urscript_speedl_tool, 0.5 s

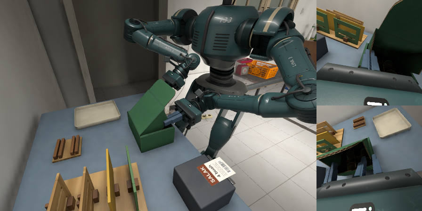R -4 312 595, -72 61 -32, -35 7 93, 18. L 30 343 446, -87 17 -46, -48 -8 88, 2. Base. Camera 444, 0 52 85, 100 0 0

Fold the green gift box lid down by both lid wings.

speedl(in_tool([0.038, 0.004, -0.044, 0.19, -0.22, -0.23]), a=5) # right
rq_move(96) # right
speedl(in_tool([0.000, 0.000, 0.000, 0.00, 0.00, 0.00]), a=5) # left
rq_move(255) # left
set_base([0.000, 0.000, 0.000])
